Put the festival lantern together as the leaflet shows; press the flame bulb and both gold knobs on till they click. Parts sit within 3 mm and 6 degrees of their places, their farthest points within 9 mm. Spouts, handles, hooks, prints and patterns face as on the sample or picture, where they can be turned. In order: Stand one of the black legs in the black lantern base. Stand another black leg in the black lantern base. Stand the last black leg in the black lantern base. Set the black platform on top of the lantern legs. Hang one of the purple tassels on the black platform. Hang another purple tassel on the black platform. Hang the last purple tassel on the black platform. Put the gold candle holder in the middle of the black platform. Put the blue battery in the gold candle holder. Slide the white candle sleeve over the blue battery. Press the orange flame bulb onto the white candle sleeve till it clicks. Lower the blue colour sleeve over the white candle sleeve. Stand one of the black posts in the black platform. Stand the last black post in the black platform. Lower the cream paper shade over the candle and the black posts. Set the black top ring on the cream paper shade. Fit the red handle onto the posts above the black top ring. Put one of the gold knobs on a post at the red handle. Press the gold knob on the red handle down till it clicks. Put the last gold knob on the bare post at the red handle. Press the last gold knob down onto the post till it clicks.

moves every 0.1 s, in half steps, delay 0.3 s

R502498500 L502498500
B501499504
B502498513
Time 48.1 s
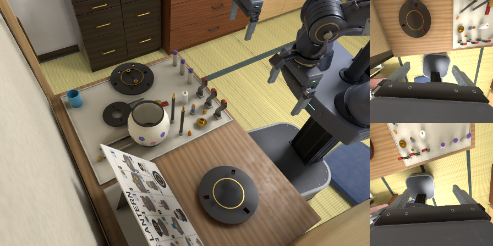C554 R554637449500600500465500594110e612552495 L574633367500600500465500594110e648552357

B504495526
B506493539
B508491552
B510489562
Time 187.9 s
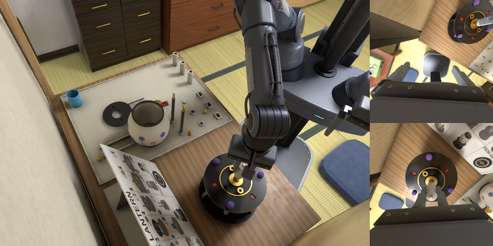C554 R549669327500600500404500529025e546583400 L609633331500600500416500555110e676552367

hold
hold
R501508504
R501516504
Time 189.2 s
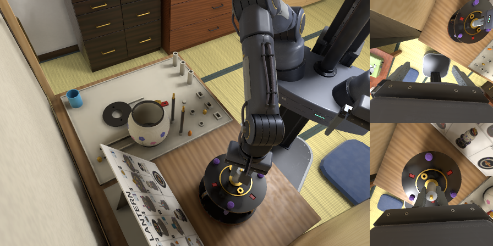C554 R549674327500600499404500529025e546585399 L610633331500600500416500555110e675552366

R501506504
hold
hold
R503506504502500500510
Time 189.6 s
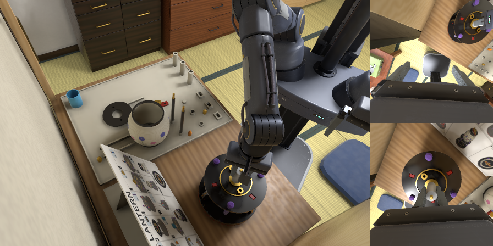C554 R549674327500600499404500529025e546585399 L609633330500600500416500555110e675552367

hold
hold
hold
hold
hold
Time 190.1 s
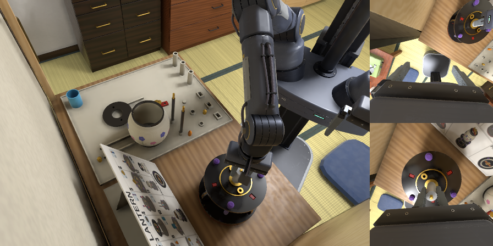C554 R549675327500600500404500528035e546585399 L609633330500600500416500555110e676552367

hold
R500482500
R500464500
R500442502498502500500
R501430504498508500500
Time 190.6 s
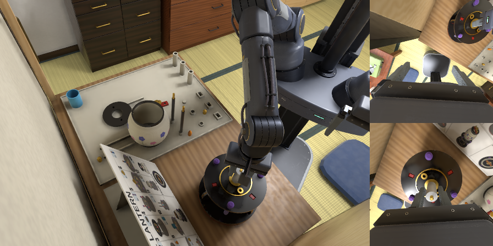C554 R549675327500600500404500529035e546585399 L609632331500600500416500555110e676552367

R496440515494520501500
R490462526492530503500
R481490544492536503500
R476510553493536505500e489472546
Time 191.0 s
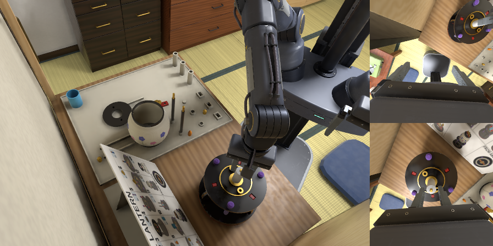C554 R549665327500600499405500531035e547580402 L609633331500600500416500555110e676552367

R471524558493536505500
R471528558491536506500
R471530558493538505500
R473532555493538507500
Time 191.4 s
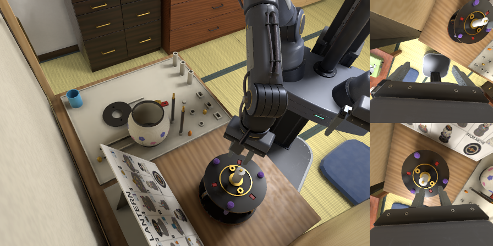C554 R545662336496600494417500555035e546572413 L609632331500600500416500555110e676552367

R471534556493536507500
R471534556493536509500
R469534556495538509500
R469534556495538509500
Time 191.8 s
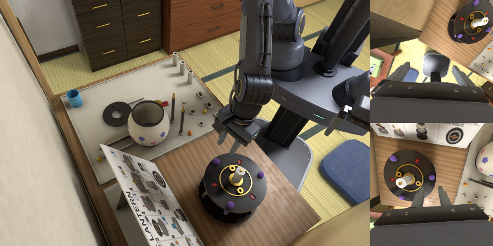C554 R538669348489599490435500576035e547567420 L609633331500600500416500555110e676552367

R468534554495536509500
R468534554497536509500
R468536554497538509500
R468536554498536511500
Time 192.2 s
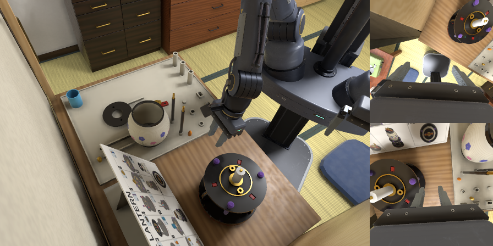C554 R532676358481598490454500589035e549565421 L609633331500600500416500555110e675552367

R468534554498536511500
R468534554500536510500
R470536554500538510500e505514471
R472538549500536510500e504518465
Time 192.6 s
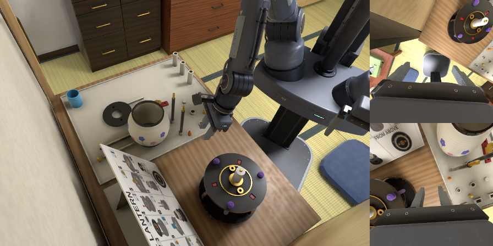C554 R525683369473596494479500598035e551565419 L609633331500600500416500555110e675552367

R473540547502536510500
R478542540502536510500
R486538527501530508500
R492530515501520506500
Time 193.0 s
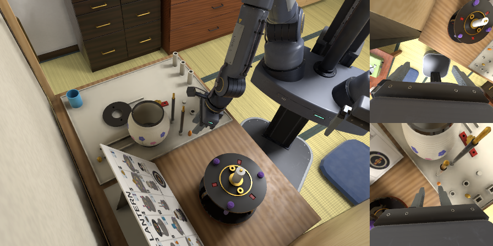C554 R518691380465594502506500600035e553567413 L609633331500600500416500555110e675552367

R497520509501514504500
R501510504500508502500
R500504502
hold
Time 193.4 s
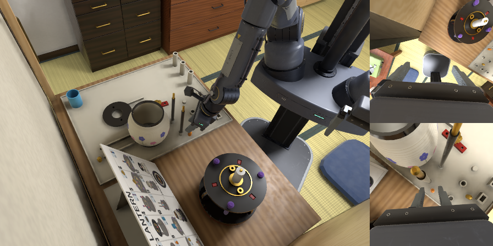C554 R515699386462592511527500596035e555573403 L609633331500600500416500555110e676552367

hold
hold
hold
hold
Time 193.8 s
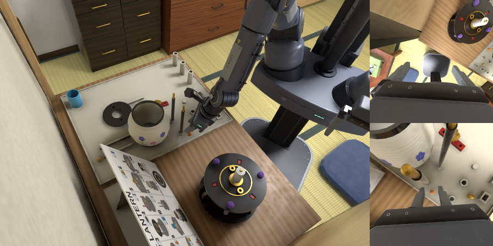C554 R514701386461591513531500595035e555574401 L609633331500600500416500555110e676552367

hold
R502510502
R502524502
R502538502
R502544502
R502536502
R500520500
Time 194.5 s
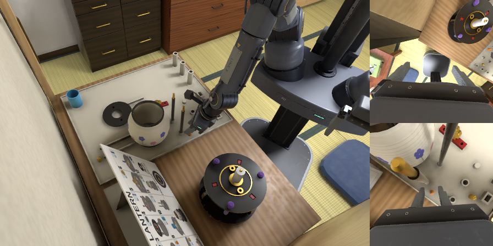C554 R515706386461591513531500595035e555578397 L609633331500600500416500555110e676552367

R502510500
hold
hold
R500498502500500500465
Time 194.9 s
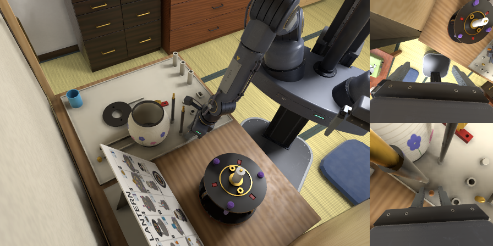C554 R515711386461591513531500595035e556583392 L609633331500600500416500555110e676552367

hold
hold
hold
hold
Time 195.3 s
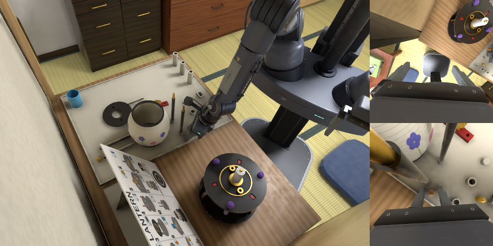C554 R515711386461591513531500595035e556583392 L609633331500600500416500555110e676552367

hold
hold
hold
R502484502500498500500
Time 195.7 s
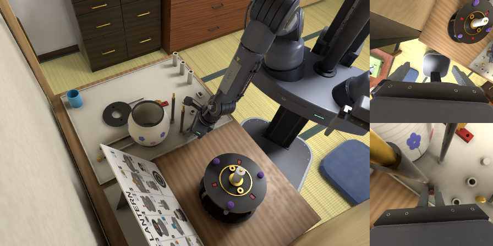C554 R515711386461591513531500595014e556583392 L609633331500600500416500555110e676552367

R504466497500494500500
R511444482500486500500
R520432464500478500500
R531428442500472500500
R539430427500470500500e510460539
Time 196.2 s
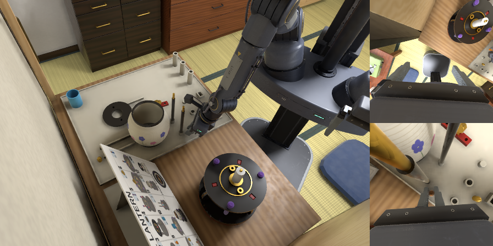C554 R516705384461591510526500597014e557577397 L609633331500600500416500555110e676552367

R543432418500470500500e509468533
R545430418500470500500e510474527
R547430415500468500500e512478522
R545432419500470500500
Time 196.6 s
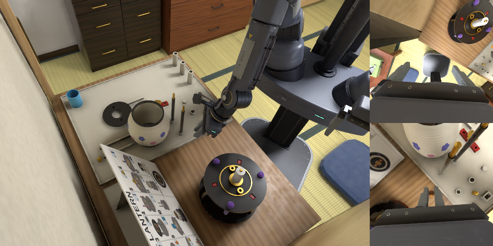C554 R523691370459591502505500600014e559568405 L609633331500600500416500555110e675552367

R545430418498468500500
R545430416498468500500
R543432420500470500500
R545432419500470500500
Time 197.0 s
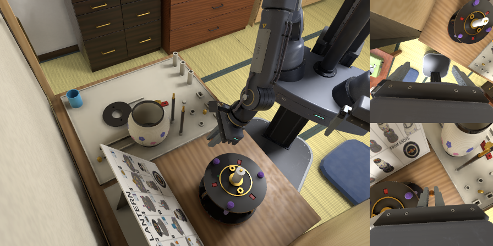C554 R533676352460591493482500598014e562564409 L609633331500600500416500555110e675552367

R545434419500470500500
R544440422500470500500
R535468440498472500500
R520500464498478500500
